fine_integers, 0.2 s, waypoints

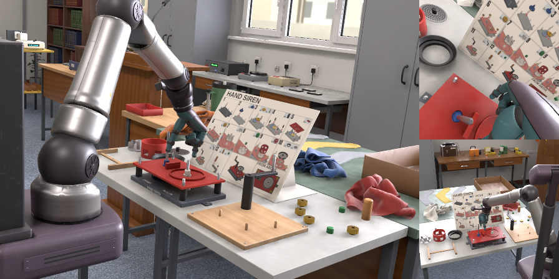R 538 274 99, -26 1 -97, 97 1 -26, 59, tips 15 -5 124, 15 94 126, 6 44 74, -10 40 66, -22 39 60. Base. Camera -333 -917 489, 61 75 -23, 78 -62 8
53787,27400,9868,-20697,-20898,2652,5944,1516,-545,12407,1489,9430,12589,576,4367,7404,-1002,4017,6605,-2171,3931,6000,0,0,0

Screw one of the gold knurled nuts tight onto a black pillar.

54325,23784,11348,-19197,-22214,2600,4363,1519,762,12448,1496,8393,12514,574,4366,7392,-1008,4019,6584,-2153,3939,6006,-6,14,0
